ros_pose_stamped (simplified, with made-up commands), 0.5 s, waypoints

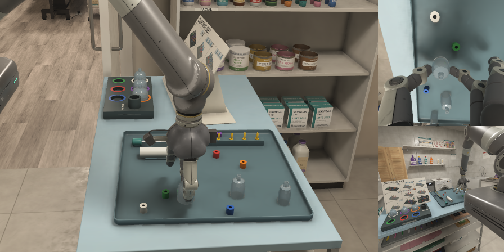R 628 -204 62, 0 2 -100, -6 100 2, 36, tips 0 -31 176, 30 108 170, 0 28 178, -30 107 170. Base. Camera 546 -1118 703, 8 88 -46, 100 -7 3
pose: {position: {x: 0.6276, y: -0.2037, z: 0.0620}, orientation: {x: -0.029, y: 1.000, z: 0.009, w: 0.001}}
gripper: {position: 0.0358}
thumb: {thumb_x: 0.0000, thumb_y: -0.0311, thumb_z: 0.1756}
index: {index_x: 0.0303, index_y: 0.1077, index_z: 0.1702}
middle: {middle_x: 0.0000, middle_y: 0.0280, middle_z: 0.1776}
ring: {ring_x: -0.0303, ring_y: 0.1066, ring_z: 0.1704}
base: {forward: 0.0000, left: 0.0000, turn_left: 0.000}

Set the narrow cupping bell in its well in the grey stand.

pose: {position: {x: 0.5900, y: -0.0947, z: 0.0866}, orientation: {x: -0.030, y: 1.000, z: 0.010, w: 0.000}}
gripper: {position: 0.0213}
thumb: {thumb_x: 0.0000, thumb_y: -0.0200, thumb_z: 0.1726}
index: {index_x: 0.0303, index_y: 0.1011, index_z: 0.1733}
middle: {middle_x: 0.0000, middle_y: 0.0102, middle_z: 0.1724}
ring: {ring_x: -0.0303, ring_y: 0.0990, ring_z: 0.1750}
base: {forward: 0.0001, left: 0.0000, turn_left: 0.000}
